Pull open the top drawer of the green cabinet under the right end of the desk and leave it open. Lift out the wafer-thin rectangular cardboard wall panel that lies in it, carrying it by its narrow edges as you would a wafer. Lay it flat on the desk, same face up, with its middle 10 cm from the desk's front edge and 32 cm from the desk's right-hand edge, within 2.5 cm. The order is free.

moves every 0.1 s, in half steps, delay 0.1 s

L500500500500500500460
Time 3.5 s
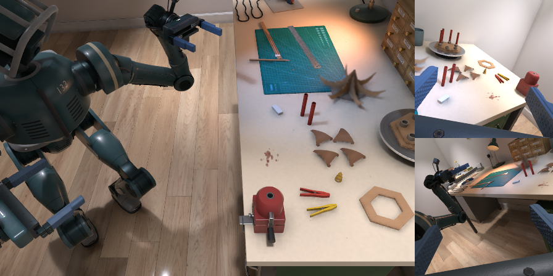C547 R420624344562506578575523438110e341674331 L493618460577507437437494422110e460687512

L501510492504500499460
L503524481510500500460
L504544465520502499460
L507560452528502498460
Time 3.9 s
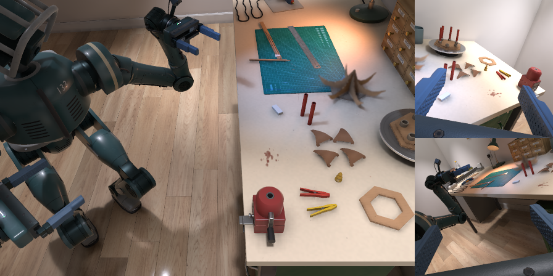C547 R420624344562506578575523438110e341674331 L494621457577510437437498422086e460688512

L509574442532502499460
L510580438536502498464
L508582436538502498500
L508584436538504498500
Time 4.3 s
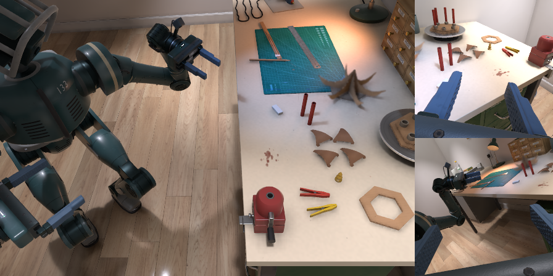C547 R420624344562506578575523438110e341674331 L496639443577526441436521426045e457688516

L510584436536504500500
L510584436536502500500
L508582436536502498500e532450495
L510582438538504498500e534470470
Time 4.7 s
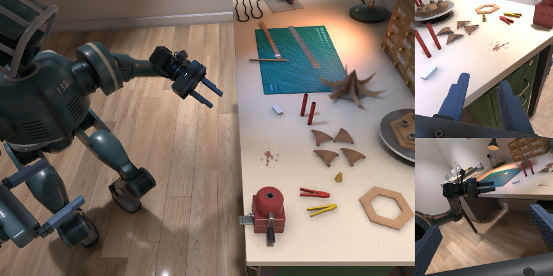C547 R420624344562506578575523438110e341674331 L498655431576538448435538434036e459682518

L510582438536504500500e531502442
L510582438536502500500
L508582436538502498500
L508582436538504498500
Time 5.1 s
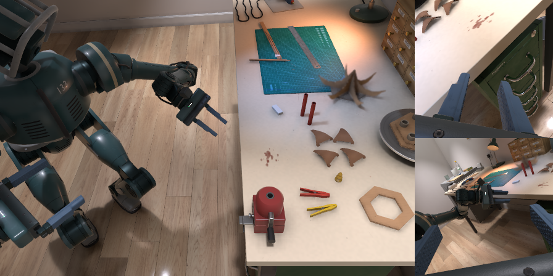C547 R420624344562506578575523438110e341674331 L500672418576551459435555447036e466681508

L508582436538504500500e518506426
L508582436536504500500e524484433
L508580438536504498500e523474431
L508582438538504498500e518474426
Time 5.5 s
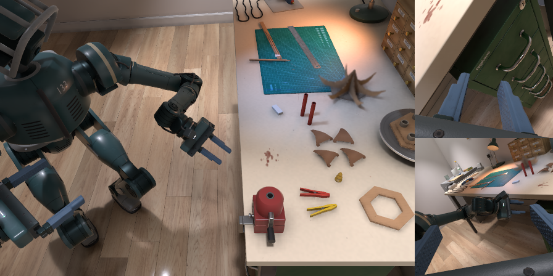C547 R420624344563506578575523438110e341674331 L502689405576559473435568466036e470682492

L508582438538504500500e515472419
L506582438536502500500e510470413
L507578442534502499500e504470414
L506568448532504499500e497474417
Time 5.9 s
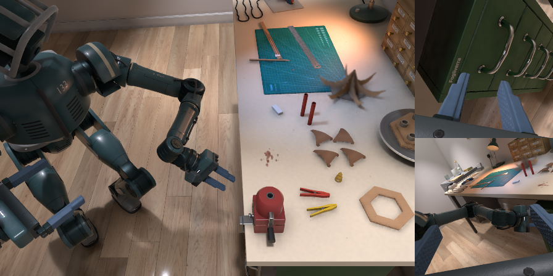C547 R420624344562506578575523438110e341674331 L505708390577564491436576489036e473675470

L504554459524504500500e495476432
L501538471516502501500e494482450
L501522484510500500500e495488470
Le498494488
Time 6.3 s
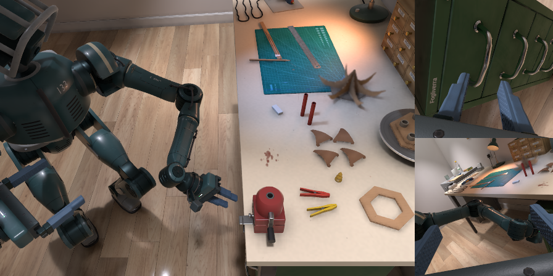C547 R420624344562506578575523438110e341673331 L506717384577564499436577501036e472671458

hold
hold
L502502500
L514512502e502494502
L529524501e504486499
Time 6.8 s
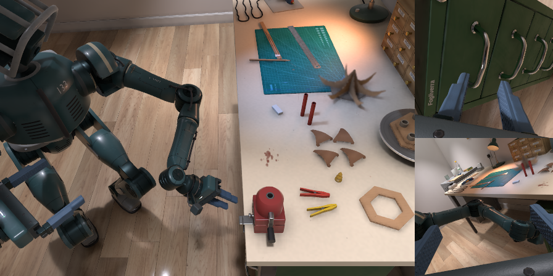C547 R420624344562506578575523438110e341674331 L506717384577564499436577501036e472671458

L543536503498500498500e504484499
L551542502e501490496
L551544502
L547540501
